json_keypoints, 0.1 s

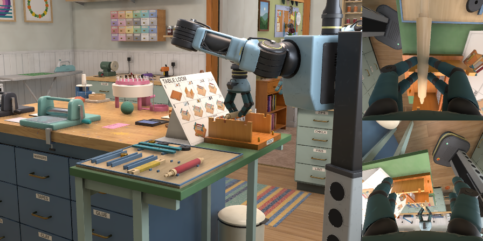R 522 -261 188, -14 46 -88, -95 -30 0, 112, tips 19 -66 131, 19 66 131, -19 66 131, -19 -66 131. L 385 121 143, 0 1 -100, 87 49 0, 14, tips 18 16 129, 19 -15 130, -19 -15 130, -19 15 130. Base. Camera -1028 1111 435, 87 -46 -18, -47 -89 0
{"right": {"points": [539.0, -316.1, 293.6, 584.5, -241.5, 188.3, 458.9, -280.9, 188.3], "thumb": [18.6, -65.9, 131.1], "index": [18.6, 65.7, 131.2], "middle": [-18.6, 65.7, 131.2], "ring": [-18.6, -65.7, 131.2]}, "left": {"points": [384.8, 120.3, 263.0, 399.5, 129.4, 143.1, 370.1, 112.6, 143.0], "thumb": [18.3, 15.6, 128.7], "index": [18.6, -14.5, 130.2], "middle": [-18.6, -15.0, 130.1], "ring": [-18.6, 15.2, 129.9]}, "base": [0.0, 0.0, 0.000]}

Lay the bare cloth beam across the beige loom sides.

{"right": {"points": [538.8, -316.5, 293.5, 584.3, -241.8, 188.2, 458.7, -281.3, 188.3], "thumb": [18.6, -65.8, 131.2]}, "left": {"points": [412.5, 55.0, 262.6, 422.1, 58.8, 142.6, 404.7, 48.8, 142.6], "thumb": [18.4, -16.5, 108.6], "index": [18.6, 31.2, 87.2], "middle": [-18.6, 31.0, 87.9], "ring": [-18.6, -30.5, 88.9]}, "base": [-0.1, 0.0, 0.000]}
